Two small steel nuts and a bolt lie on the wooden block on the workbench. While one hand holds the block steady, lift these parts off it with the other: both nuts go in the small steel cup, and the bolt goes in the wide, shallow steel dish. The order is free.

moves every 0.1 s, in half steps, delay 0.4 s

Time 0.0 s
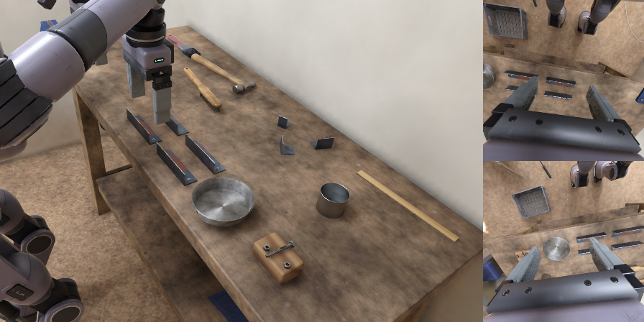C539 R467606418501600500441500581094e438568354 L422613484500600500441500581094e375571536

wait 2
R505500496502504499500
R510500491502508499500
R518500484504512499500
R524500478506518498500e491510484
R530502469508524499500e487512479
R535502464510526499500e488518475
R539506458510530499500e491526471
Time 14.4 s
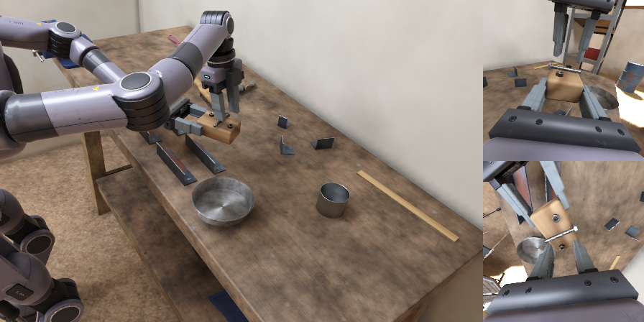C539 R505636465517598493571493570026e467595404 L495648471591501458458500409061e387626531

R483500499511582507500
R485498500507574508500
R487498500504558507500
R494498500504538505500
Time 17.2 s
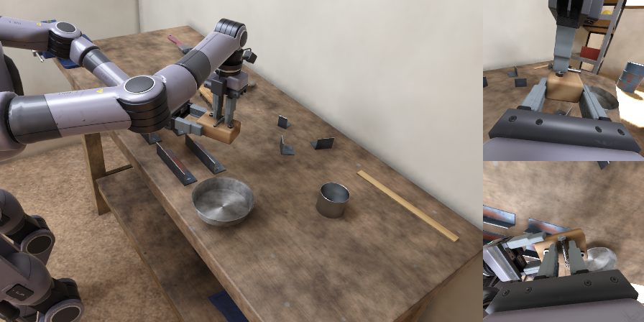C539 R503642470500600501588501453022e467598408 L495648471591501458458500409061e387626531

hold
R500488500
R501474497
R501456485500506500500
R504448467500512500500
R508472432500522500500
R511510404500532500500
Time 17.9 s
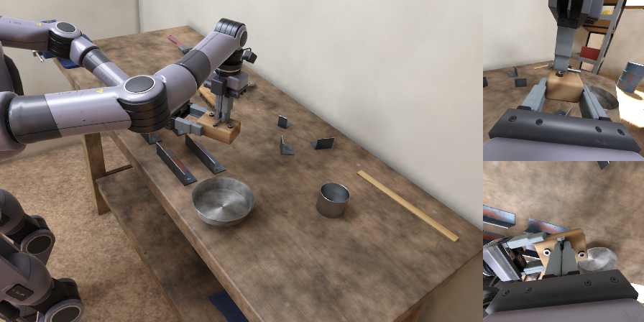C539 R503641470500600501588501453006e467598408 L495648471591501458458500409061e387626531

R516544392498536501500
R515564396498534501500
R512578408498530501500
R511586417498526501500
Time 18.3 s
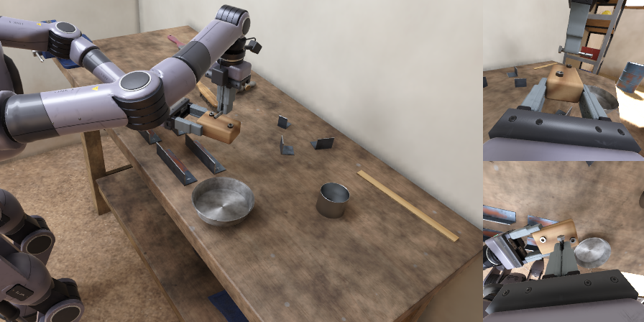C539 R504633463500600501584500446006e467594402 L495648471591500458458500409061e387626531

R507580431500522500500
R507566443499520498500
R504544461499514498500
R503528476500508500500e496502487
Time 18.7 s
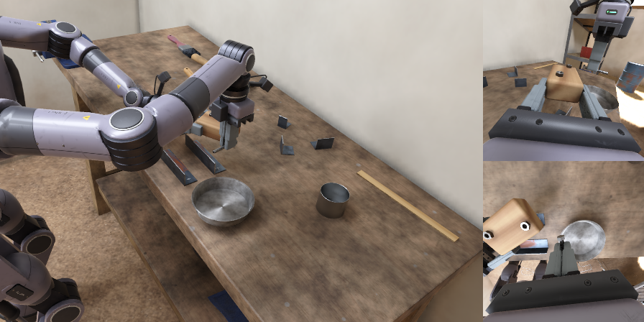C539 R507645441500600500568500427006e466601382 L495648471591501458458500409061e387626531

R501512491
R501502497
hold
hold
